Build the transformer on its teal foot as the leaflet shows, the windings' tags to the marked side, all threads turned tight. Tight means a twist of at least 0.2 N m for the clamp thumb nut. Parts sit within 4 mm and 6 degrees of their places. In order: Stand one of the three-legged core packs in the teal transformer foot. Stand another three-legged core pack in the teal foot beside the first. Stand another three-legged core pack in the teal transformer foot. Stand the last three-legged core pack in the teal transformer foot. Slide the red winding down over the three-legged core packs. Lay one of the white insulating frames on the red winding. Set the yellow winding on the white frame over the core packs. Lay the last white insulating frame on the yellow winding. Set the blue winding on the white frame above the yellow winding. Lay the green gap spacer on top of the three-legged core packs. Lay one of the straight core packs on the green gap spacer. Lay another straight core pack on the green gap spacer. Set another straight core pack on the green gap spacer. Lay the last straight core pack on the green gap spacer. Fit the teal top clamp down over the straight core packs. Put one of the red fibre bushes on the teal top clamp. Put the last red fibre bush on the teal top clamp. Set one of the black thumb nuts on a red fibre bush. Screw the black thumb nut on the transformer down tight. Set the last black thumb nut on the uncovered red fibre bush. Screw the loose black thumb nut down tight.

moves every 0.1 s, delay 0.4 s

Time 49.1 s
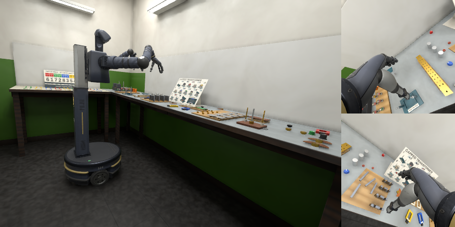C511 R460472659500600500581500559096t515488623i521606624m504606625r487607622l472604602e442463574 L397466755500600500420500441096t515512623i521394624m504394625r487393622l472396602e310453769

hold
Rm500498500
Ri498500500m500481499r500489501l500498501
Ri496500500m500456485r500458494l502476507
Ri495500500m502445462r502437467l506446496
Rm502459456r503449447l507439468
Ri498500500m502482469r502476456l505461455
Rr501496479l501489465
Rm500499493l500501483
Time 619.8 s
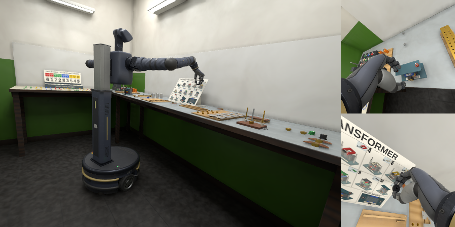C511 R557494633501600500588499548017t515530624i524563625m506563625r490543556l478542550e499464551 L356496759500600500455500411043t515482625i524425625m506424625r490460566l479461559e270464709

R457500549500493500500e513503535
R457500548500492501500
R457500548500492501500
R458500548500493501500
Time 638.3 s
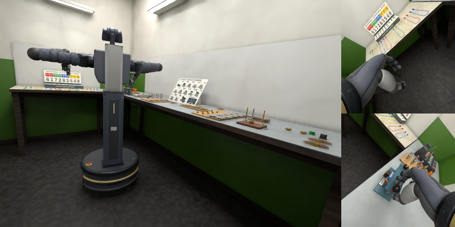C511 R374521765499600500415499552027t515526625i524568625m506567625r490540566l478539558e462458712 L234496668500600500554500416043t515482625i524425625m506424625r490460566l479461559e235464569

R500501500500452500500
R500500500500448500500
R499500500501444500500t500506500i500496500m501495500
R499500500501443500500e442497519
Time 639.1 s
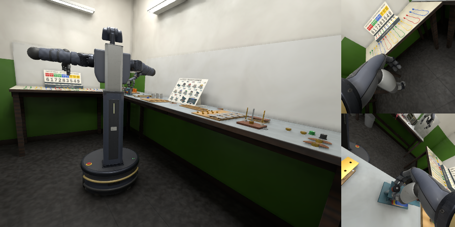C511 R374521765498600499432498426021t515528625i524565625m507564625r490540566l478539559e436471724 L234497668500600500554500416043t515482625i524425625m506424625r490460566l479461559e235464569

R501499500500550499500t500511498i499498499m500497499
R501499500500556500500t502511498i499497499m500496499l501501497e555498480
R500499500500554500500t503511497i499495498m499495498r500500497
R500499499500551501500t503512496i499494498m499494497l500500498e541489480
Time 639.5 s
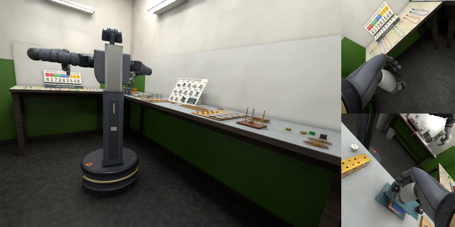C511 R373521765499600499430499429019t514529624i524564626m507562625r490540565l479539559e437471724 L234496668500600500554500416043t515482625i524425625m506424625r490460566l479461559e235464569

R500499499501547501500t503513496i499493498m499493497r500500497l500500498
R500499500501543500500t503514496r500500497l500500498
R499499500500539500500l500501498
R499499500500538501500r499501497l500501498
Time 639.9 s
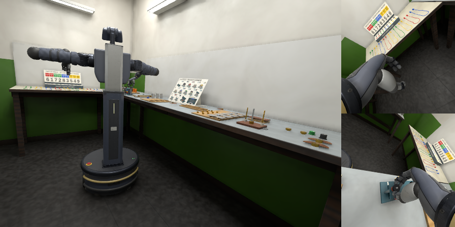C511 R374521765499600500400499508017t514531624i523564625m506562625r491540561l479540555e456469716 L234497668500600500554500416043t515482625i524425625m506424625r490460566l479461559e235464569

R499499499500538501500m500495498l500501498
R499499500500538500500
R499499500500540500500
R499499500500545500500r500501499l500501499
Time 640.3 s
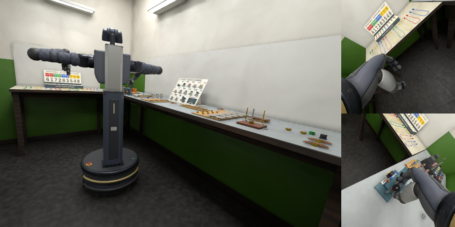C511 R374521765499600500417499555017t515530624i523564625m506561625r490541558l479541553e463465712 L234496668500600500554500416043t515482625i524425625m506424625r490460566l479461559e235464569

R499499501500550500500
R499499501500554499500
R500499501500556499500
R500499502500557499500e450500521
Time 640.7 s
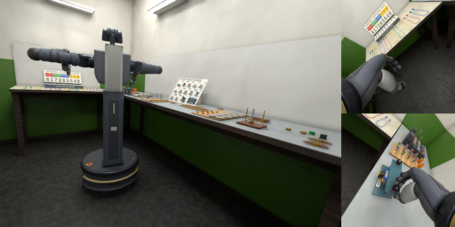C511 R374521765499600501462499593017t515530624i523564625m506562625r490541557l478542552e460465714 L234496668500600500554500416043t515482625i524425625m506424625r490460566l479461559e235464569

R500499501500553499500t502511497i499495499m500496499r500501500
R500499501500535499500t501504499i500499500m500499500
R500499501499511499500t501500500i500501500m500501500r500499500
R501499501499480499500t501499500i500503500m500502500r500499500
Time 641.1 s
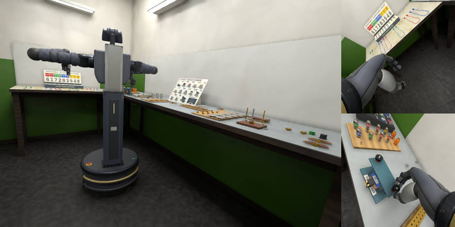C511 R374521765499600501540499592017t514530624i523563625m506561625r490542556l478542551e443466722 L234496668500600500554500416043t515482625i524425625m506424625r490460566l479461559e235464569

R501500501500456499500t502498500i500504500m500504500e539495488
R501500500500445500500t501498500i500504500
R501500499499444500500i500502500
R501501499500445499500e542499479
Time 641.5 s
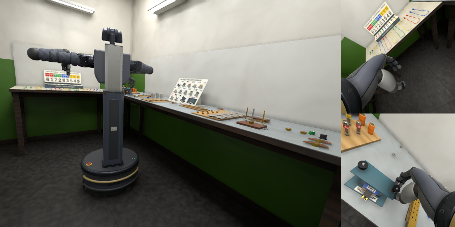C511 R373521765500600501555499583021t513527625i523564625m506563625r490542556l478542551e438466724 L234497668500600500554500416043t515482625i524425625m506424625r490460566l479461559e235464569

R501501499500446500500e533495481 Le500500500
R500500499500451500500m500502500r500500503l501498502
R501500500500458501500r500499503l500499503
R501500501499461501500t501500500r500499507l500499504
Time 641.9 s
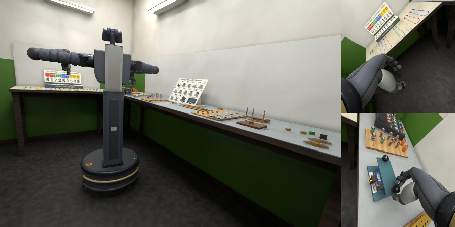C511 R374521765500600501469499595026t514525625i523568625m506566625r490542556l478542551e456465716 L234496668500600500554500416043t515482625i524425625m506424625r490460566l479461559e235464569

R501500501499462500500l500499503
R500500501500463500500l501497504e495503504
R499500500500462501500r500500502l501499504
R499499500500458501500r500500502l501499503e483519510
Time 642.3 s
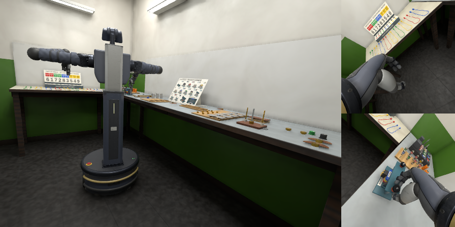C511 R374521765499600500419499558027t515525625i523568625m506568625r490540561l478541555e463465711 L234496668500600500554500416043t515482625i524425625m506424625r490460566l479461559e235464569

R500500500500453500500m501500500r500500502e474525514
R500502500500449500500l500500501
R500500500500446500500t500503500i500499500m500499500
R500499499501444500500t500506500i500496500m500495500
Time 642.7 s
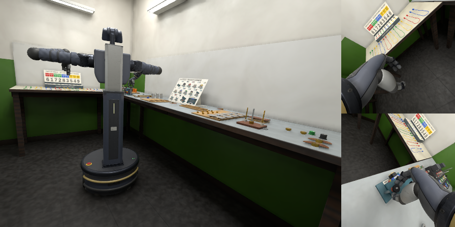C511 R374520765499600500401499512027t515525625i523568625m506568625r490540565l479539559e459469714 L234496668500600500554500416043t515482625i524425625m506424625r490460566l479461559e235464569

R499499499501444500500t500506500
R500499500500460499500t500503500i500495500m500495500
Rt499503499i501500500m500499500
R500500500501513498500t500509497i500498499m500498499r500500499l500500499e513498497
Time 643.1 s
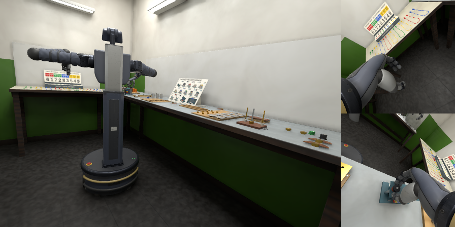C511 R374521765498600499421498439023t515528625i523566625m506566625r490540566l479539560e441474723 L234496668500600500554500416043t515482625i524425625m506424625r490460566l479461559e235464569

R501500500501538499500t500514496i499496498m500496498r500500497l501500497
R502500500500551500500t501517495i499494498m500495497e555500483
R501499499500555500500m499494498r500500497l501501497
R500499499500554500500t503514496i499493498r500500497l501500497
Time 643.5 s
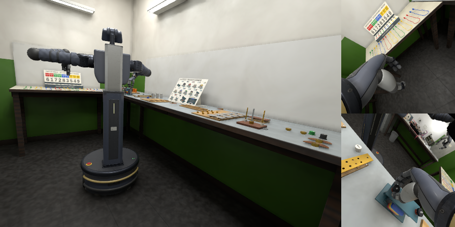C511 R373521765500600499434499425019t515529625i524564625m506563625r490540565l479539559e432474725 L234496668500600500554500416043t515482625i524425625m506424625r490460566l479461559e235464569

R499499499501551501500t504514496
R500499499501547501500r500500497l500500498e529489484
R500499500500543501500
R499499500500541501500r500501497l500501498
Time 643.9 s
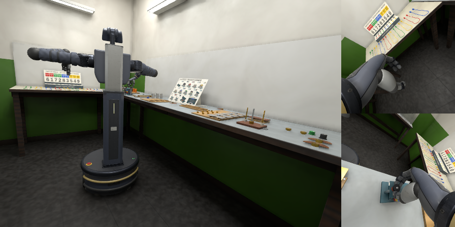C511 R374521765500600499401500484017t514531624i524564625m506563625r490540562l479539556e453473717 L234496668500600500554500416043t515482625i524425625m506424625r490460566l479461559e235464569

R499499499500540500500
R499499500500540500500
R499499500500541500500r499501498l500501499
R499499500500544500500
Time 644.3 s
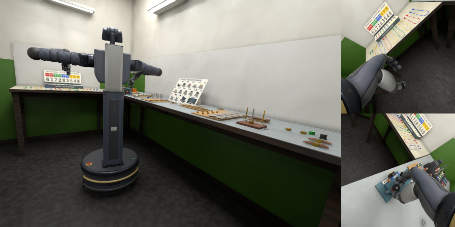C511 R374521765499600500412499548017t515531624i524564625m506562625r490540559l479540553e463470711 L234496668500600500554500416043t515482625i524425625m506424625r490460566l479461559e235463569

R499499501500549500500
R500499501500554499500r500502499l500501499
R500499501500556499500
R500499502500557499500e453504521
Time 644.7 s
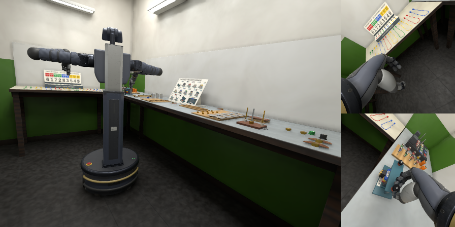C511 R374521765499600500463499593017t515530624i524564625m505562625r490542556l479541552e461470713 L234496668500600500554500416043t515482625i524425625m506424625r490460566l479461559e235463569

R500499502500557499500t502514496e449501519
R500499501500543498500t501507498i500498499m500498499
R500499501500521498500t501500500i500501500m500501500e479499506
Rt501499500i500502500m500502500
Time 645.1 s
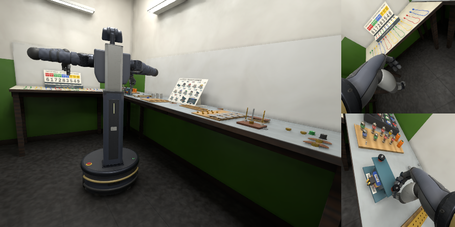C511 R374521765499600501532500595017t515530624i524563625m505561625r490543556l478542551e445472721 L234496668500600500554500416043t515482625i524425625m506424625r490460566l479461559e235464569

Rt502498500i500504500m500503500
R501500500499501500500t502498500m500504500
Ri500501500m500503500
hold
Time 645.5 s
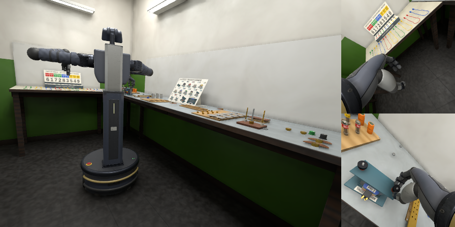C511 R374521765500600501566499575021t513527625i524564625m505563625r490543556l478542551e435472725 L234496668500600500554500416043t515482625i524425625m506424625r490460566l479461559e235464569

R501500500500485500500
R501500500500462500500e532492491
R501500500500448500500i500501500m500501500r500498502l500499501
R501499499500444500500r500498503
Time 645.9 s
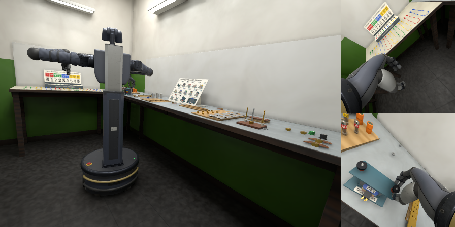C511 R374521765500600501565499576026t515526625i524566625m505566625r490543556l478542551e435472725 L234496668500600500554500416043t515482625i524425625m506424625r490460566l479461559e235464569

R500499499501444500500i500501501r500498503l501498505
R499500499500445501500r500498503e538495479
R500500500500449501500m501501500r500498503
R500499500500455501500r500498503l500500503e517493489
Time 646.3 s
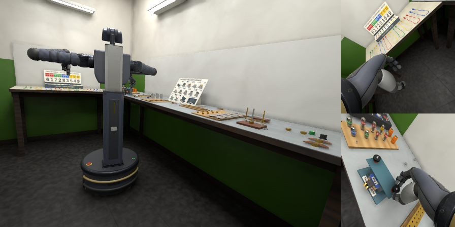C511 R374521765500600501496499600027t515525625i524567625m506567625r490541558l478541552e451470719 L234496668500600500554500416043t515482625i524425625m506424625r490460566l479461559e235464569

R500500500500459501500i500501500r500500502l500500503
R500499501500460501500r500500502l500500502
R500500501500461501500r500500502l500500502
R500500501501461501500r500500502
